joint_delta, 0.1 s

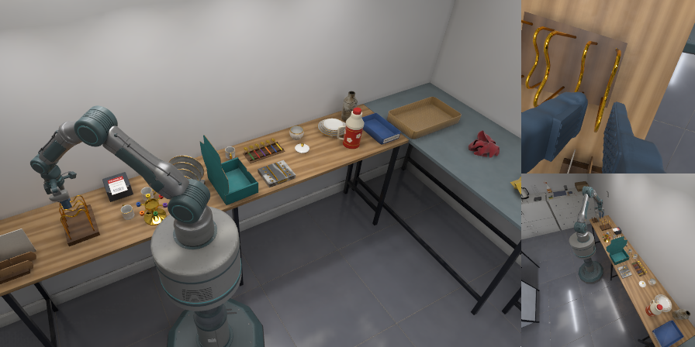R joints -70 40 92 0 47 -44, 234 563 1029, 0 -1 -100, -91 -41 0, 20. Torso joints 295. Base. Camera -983 -197 2283, 73 -4 -68, -7 -100 -1

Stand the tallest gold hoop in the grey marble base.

R497516514500470503500 B500500500
